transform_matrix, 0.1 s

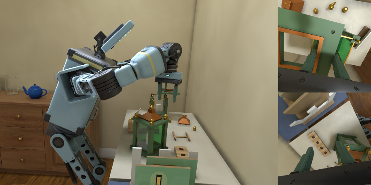R 476 -399 389, 0 0 -100, -93 36 -1, 56. L 535 415 239, 0 0 -100, -100 0 0, 39. Base. Camera 363 -1275 622, -1 97 -24, 100 3 5
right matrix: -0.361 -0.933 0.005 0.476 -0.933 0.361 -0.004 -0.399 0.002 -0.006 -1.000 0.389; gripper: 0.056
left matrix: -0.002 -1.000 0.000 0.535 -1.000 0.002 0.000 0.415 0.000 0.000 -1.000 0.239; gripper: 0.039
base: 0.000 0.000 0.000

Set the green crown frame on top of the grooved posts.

right matrix: -0.360 -0.933 0.005 0.476 -0.933 0.360 -0.004 -0.399 0.002 -0.006 -1.000 0.389
left matrix: -0.002 -1.000 0.003 0.518 -1.000 0.002 0.000 0.418 0.000 -0.003 -1.000 0.238; gripper: 0.029
